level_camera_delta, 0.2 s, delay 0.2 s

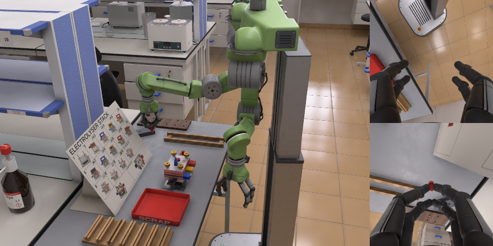R -199 937 1727, 3 99 14, -100 3 -3, 3, tips 18 -9 146, 18 10 146, -18 6 145, -18 -5 146. L 154 945 1162, 0 100 0, 79 0 -62, 93, tips 18 54 147, 18 -54 147, -18 -55 146, -18 55 147. Base. Camera 1076, -2 48 88, 100 4 0

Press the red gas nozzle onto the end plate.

R525487421498437495497t500513494i500481491m500483491r500517491 L500500500500500500501t500500500i500499500m500499500r500501500 B500500500
